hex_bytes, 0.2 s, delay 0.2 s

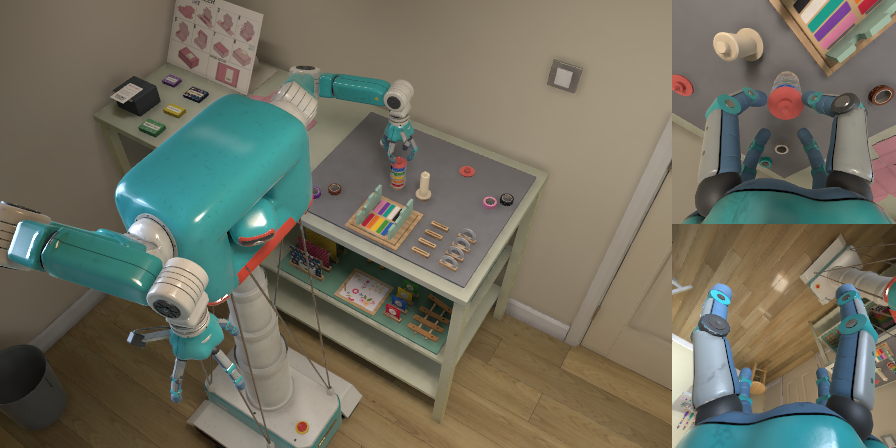R -249 934 513, 0 100 0, 55 0 83, 126, tips 0 -73 123, 72 0 123, 0 72 123, -72 0 123. L 151 1293 1408, 5 100 -3, -56 1 -83, 54, tips 0 34 123, 33 0 123, 0 -33 123, -33 0 123. Base. Camera 1443, -2 75 66, 100 3 0

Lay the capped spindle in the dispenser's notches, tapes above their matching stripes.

8008008008008008000008008008008008008008008008008008008007D77E48267579887444998008A98028A8800801800754800754800801800800800
